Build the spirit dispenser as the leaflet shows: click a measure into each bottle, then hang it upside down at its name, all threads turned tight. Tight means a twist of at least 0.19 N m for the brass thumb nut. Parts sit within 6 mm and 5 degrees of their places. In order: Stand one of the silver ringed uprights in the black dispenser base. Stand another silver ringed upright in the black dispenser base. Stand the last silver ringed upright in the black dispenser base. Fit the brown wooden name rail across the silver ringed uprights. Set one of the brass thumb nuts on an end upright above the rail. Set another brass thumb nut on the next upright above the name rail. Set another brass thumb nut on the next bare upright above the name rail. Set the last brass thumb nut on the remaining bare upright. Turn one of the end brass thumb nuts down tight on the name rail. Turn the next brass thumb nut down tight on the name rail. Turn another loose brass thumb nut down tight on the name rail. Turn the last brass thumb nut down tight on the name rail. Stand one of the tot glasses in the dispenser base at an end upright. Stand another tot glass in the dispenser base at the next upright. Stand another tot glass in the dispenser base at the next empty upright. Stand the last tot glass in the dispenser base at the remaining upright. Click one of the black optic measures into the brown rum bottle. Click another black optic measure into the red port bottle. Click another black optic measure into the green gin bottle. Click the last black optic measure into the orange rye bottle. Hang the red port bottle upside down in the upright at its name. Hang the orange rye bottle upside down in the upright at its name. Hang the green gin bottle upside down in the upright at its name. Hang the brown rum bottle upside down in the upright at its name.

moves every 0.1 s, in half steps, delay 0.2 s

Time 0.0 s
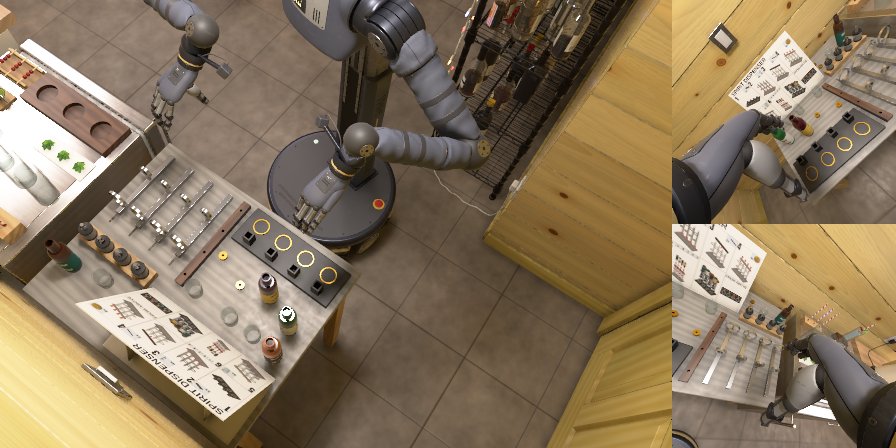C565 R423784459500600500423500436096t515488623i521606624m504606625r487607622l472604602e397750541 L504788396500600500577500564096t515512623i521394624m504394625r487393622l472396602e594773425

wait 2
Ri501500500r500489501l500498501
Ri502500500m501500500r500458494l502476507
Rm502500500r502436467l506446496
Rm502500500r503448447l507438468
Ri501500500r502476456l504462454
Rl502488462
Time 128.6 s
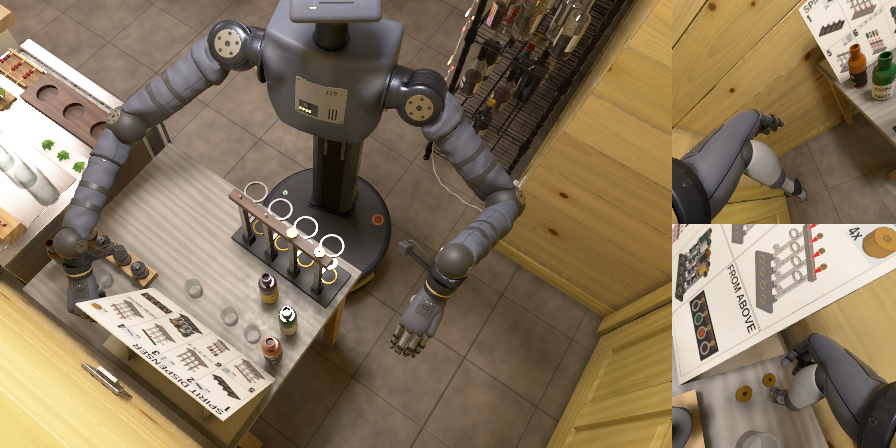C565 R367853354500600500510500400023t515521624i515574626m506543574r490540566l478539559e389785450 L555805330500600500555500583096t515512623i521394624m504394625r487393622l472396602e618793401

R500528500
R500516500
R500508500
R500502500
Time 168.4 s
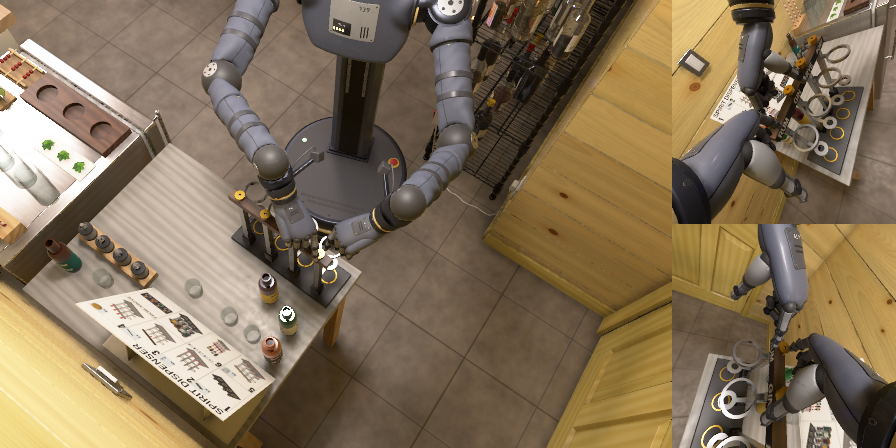C565 R496794379500600500549500413074t515488623i512609622m506543574r490540566l479539560e448765468 L522794374500600500598500520070t515512623i517398625m506456574r490460566l479461560e589779434

R519500523 L486500478i497491497
R529502515i507499501 L477502486i498488496
R533504507i508503500 L469502496i500486495
R532502506i505508499 L467498497i503489496
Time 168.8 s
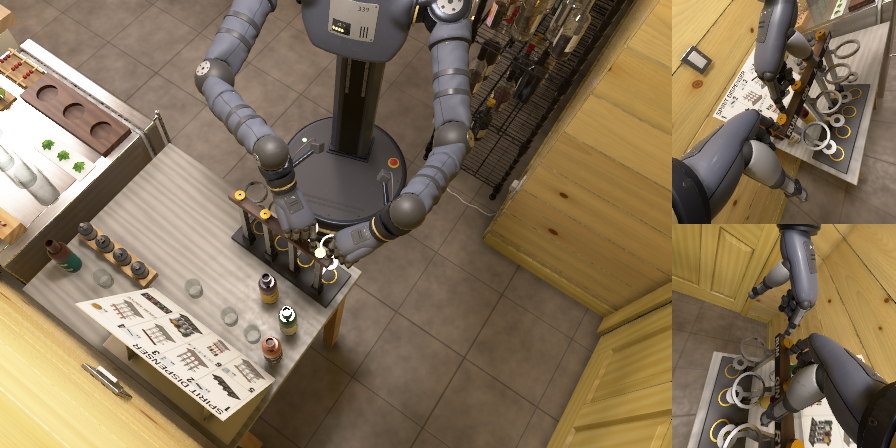C565 R496793384500600499549499413069t515488623i512599625m506543574r490540566l479539560e443767470 L522794369500600500598500521069t515512623i513401625m506456574r490460566l479461560e586775432

R524500511i503509498 L477496491i504493497
R490500525i498503499 L508498479i503496499
R457500530i497500500 L538500474i501500500
R444498491i497501499 L554498511i500502501
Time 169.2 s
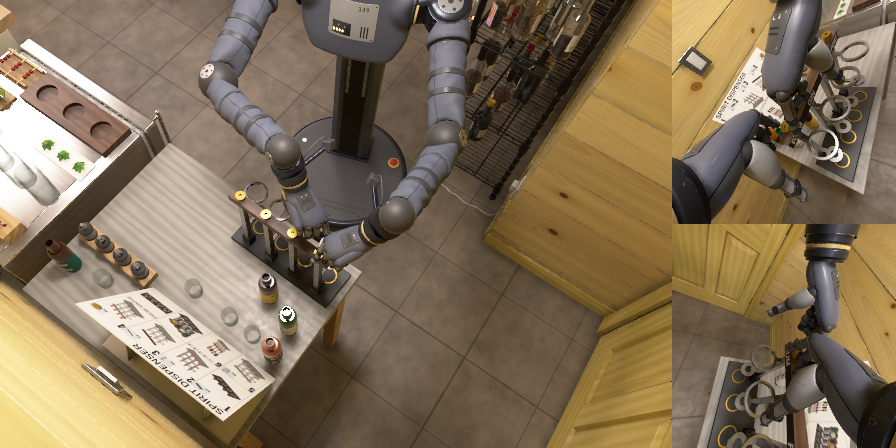C565 R502794386500600500550500413072t515488623i519606624m506543574r490540566l479539560e445767469 L517794367500600500598500521073t515512623i515392623m506456574r490460566l479461560e580773432

R446500444 L557500556
R484500437i499500500 L525502562i500502501
R530498455i499500500 L480502543
R535498485 L464500518
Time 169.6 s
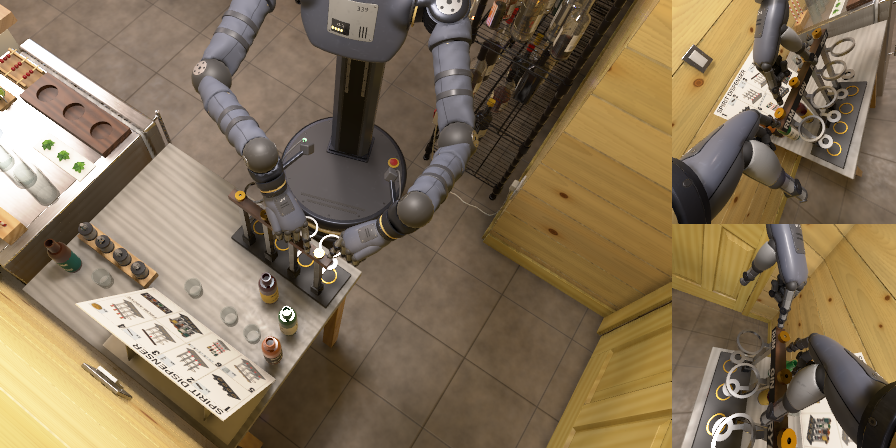C565 R490794381500600500550500413072t515488623i516606624m506543574r490540566l479539560e442767471 L527794372500600500598500521073t515512623i515393623m506456574r490460566l479461560e589777433

R513500513 L477500493
R499502524 L494498480
R498502527i503500500 L503500475
R507502526 L498502475i498494498
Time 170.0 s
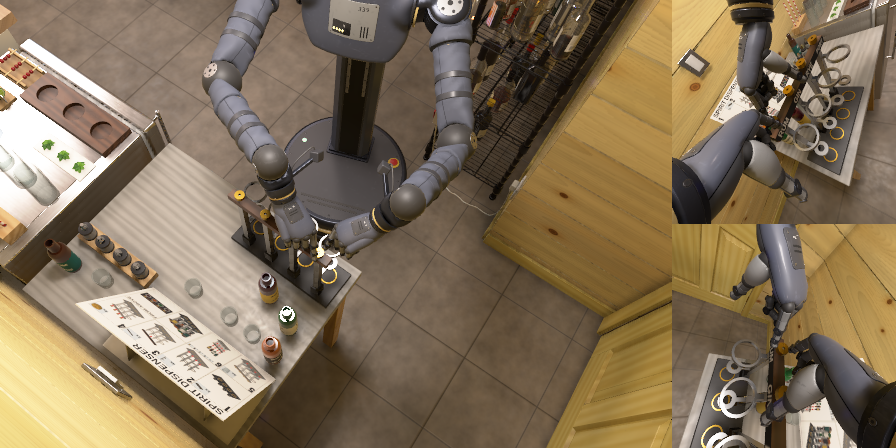C565 R495794379500600500549500413072t515488623i512605623m506543574r490540566l479539560e448765468 L522794375500600500598500520070t515512623i517398625m506456574r490460566l479461560e589779434

R519500523i505501500 L488500477i497493497
R528500518i507504500e500500500 L479500485i498491497
R535502511i508507499e508494495 L471500495i500490496
R535502506i507511497 L470498498i502490497
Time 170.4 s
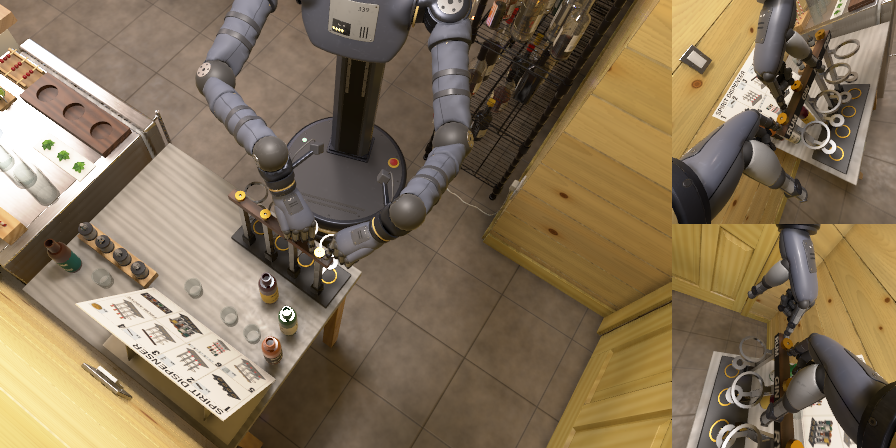C565 R496794384500600499549499413068t515488623i512599625m506543574r490540566l479539560e444767470 L521794369500600500598500521070t515512623i513400625m506456574r490460566l479461560e585775432

R530500510i504512496 L475498494i504493498
R500498522i500507497 L503500479i503499500
R464500533i497501499 L535500469i501504502
R445500499i496500500 L552498503i500505502
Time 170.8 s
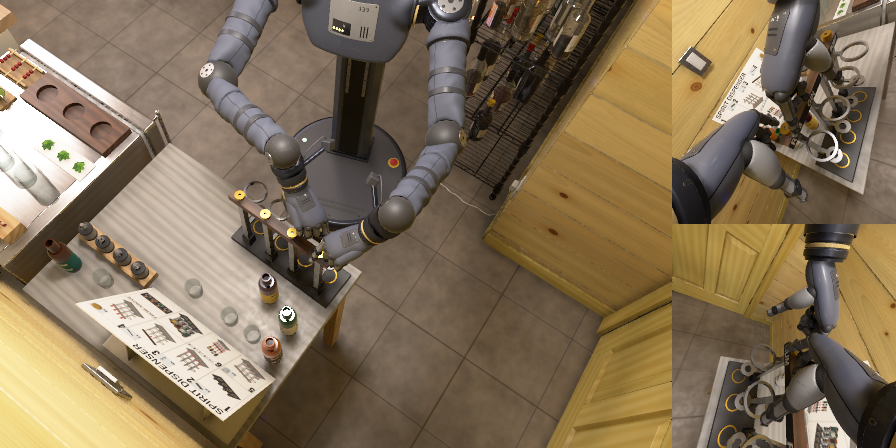C565 R502794386500600500550500413072t515488623i520606624m506543574r490540566l479539560e445767469 L516794368500600500598500521075t515512623i515389621m506456574r490460566l479461560e580773432

R442500449 L557500552
R474498436 L534502564i500502501
R524498452 L488500548
R537498479 L466500521
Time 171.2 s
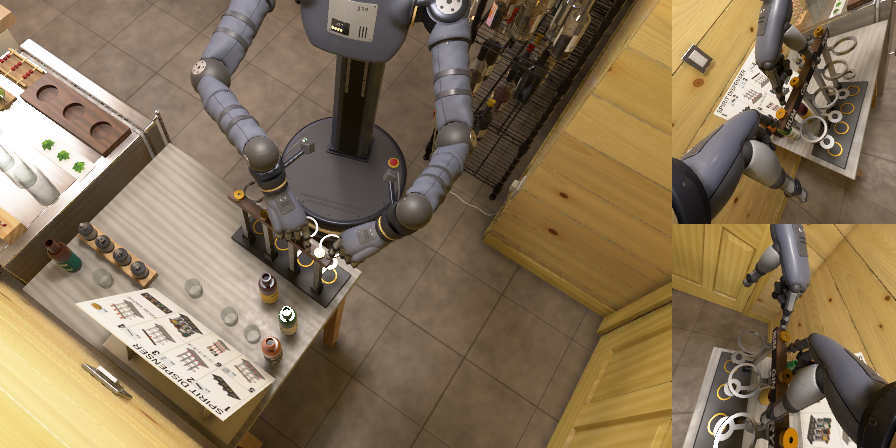C565 R490794382500600500550500413072t515488623i516605624m506543574r490540566l479539560e441767471 L527794372500600500598500521073t515512623i515394623m506456574r490460566l479461560e588776433

R519500507 L475500497
R502500522 L491498482
R498500527 L499500477
R506500527 L500500474i498494498
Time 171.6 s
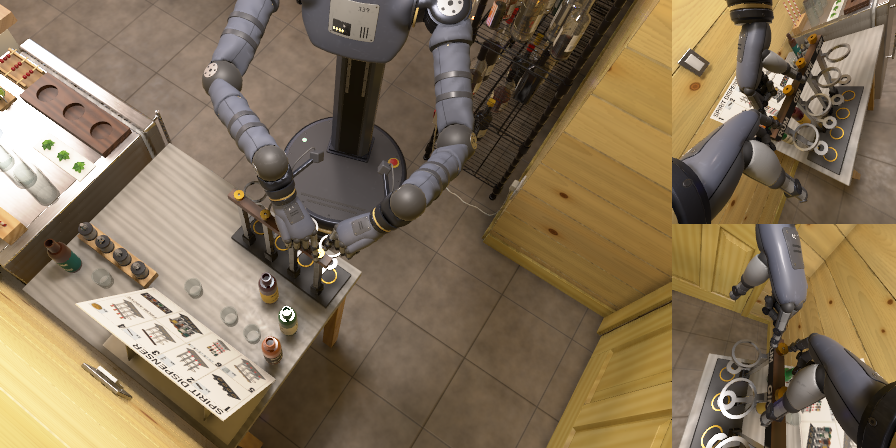C565 R496794379500600500550500413073t515488623i514608622m506543574r490540566l479539560e448765468 L522794375500600500598500520070t515512623i517398625m506456574r490460566l479461560e589780434

R516500525i504496502 L492500477i498492497
R526500522i506495503 L481498486i498491497
R535500513i508498502 L473496496i499491497
R541500512 L473498498i501492497
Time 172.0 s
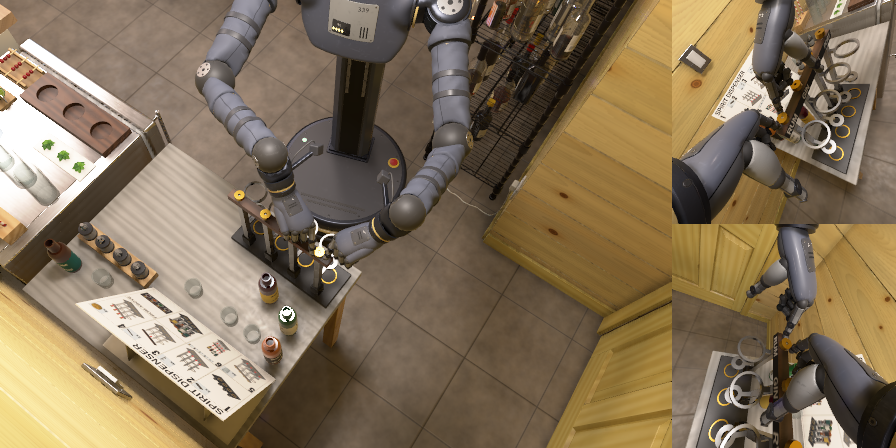C565 R495794383500600499548500412071t515488623i510604623m506543574r490540566l479539560e444767470 L522794369500600501598500521070t515512623i514399625m506456574r490460566l479461560e585776433

R541502512i508505499 L478500495
R512500519i504506498 L502500480i502500500
R470502531i499503499e457506522 L526500467i501502501
R443500508i496504498 L545498493
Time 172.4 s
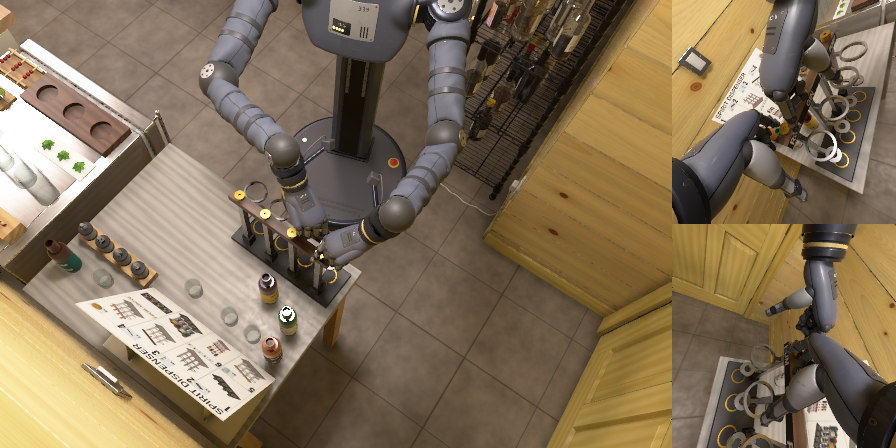C565 R503794386500600499550500413070t515488623i519602625m506543574r490540566l479539560e445768469 L517794368500600500598500521073t515512623i514392623m506456574r490460566l479461560e580773432

R439500460 L554498544e575546514
R466498436 L542502566
R516498447 L500502552
R538498474 L469500527i500501500
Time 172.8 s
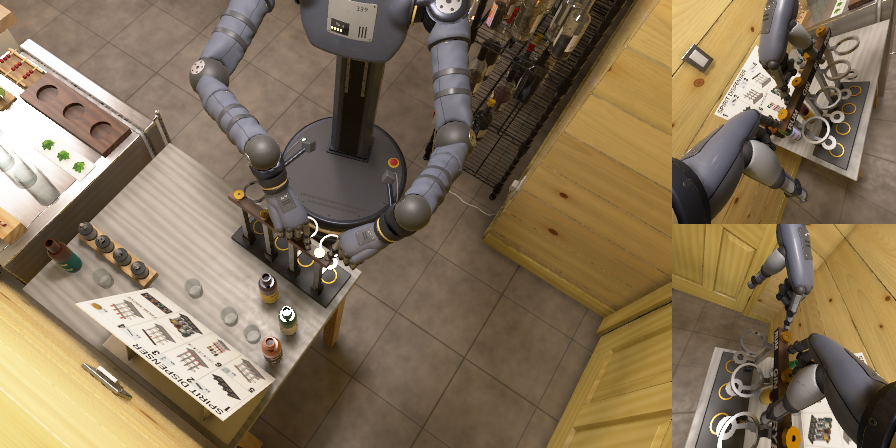C565 R491794383500600500550500413070t515488623i516602625m506543574r490540566l479539560e441767471 L526794371500600500598500521072t515512623i515394624m506456574r490460566l479461560e588775432

R522500500 L469500503
R503500519i500505498 L483500485
R498500527i501506498 L499500477i499497499
R506500527 L504500473i498494498
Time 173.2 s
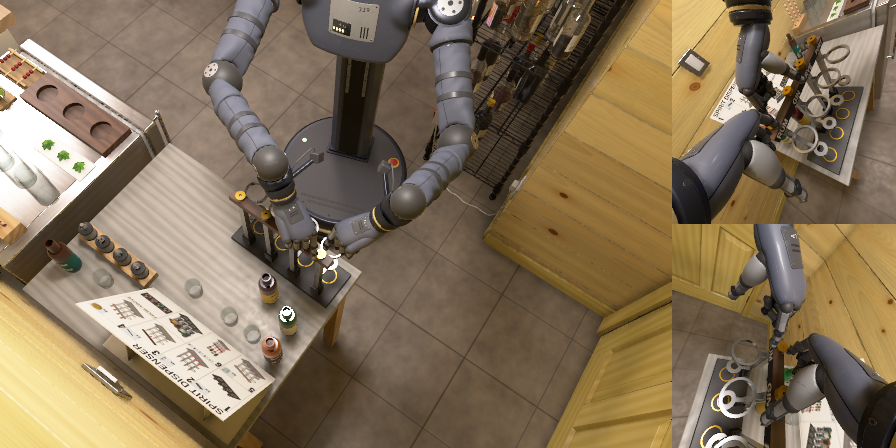C565 R496794379500600500550500413070t515488623i514602625m506543574r490540566l479539560e448765467 L522794375500600500598500520070t515512623i516399625m506456574r490460566l479461560e589779434

R515500524i504506499 L496502474i498492497
R523500518i505506498 L481500481i498490497
R531500511i506507498 L471500492i499488496
R532502506i506509498 L467500497i501487496
